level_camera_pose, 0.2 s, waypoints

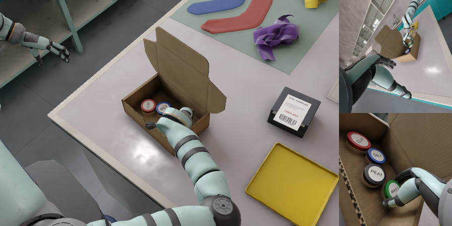R -5 902 575, 1 100 4, 38 -4 92, 51, tips 13 4 105, 18 67 105, 3 68 105. L -407 731 722, 21 98 0, -98 21 1, 78, tips 13 6 105, 17 -85 105, 4 -84 105. Base. Camera 924, -5 82 57, 100 6 0
R499726394501600504538496592051t500500500i500500500m500500500 L398683431521598500402521501078t500500500i500500500m500500500 B500500500

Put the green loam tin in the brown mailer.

R498726394501600504538496592065t500494500i500510500m500509500 L398683430520598500402520501078
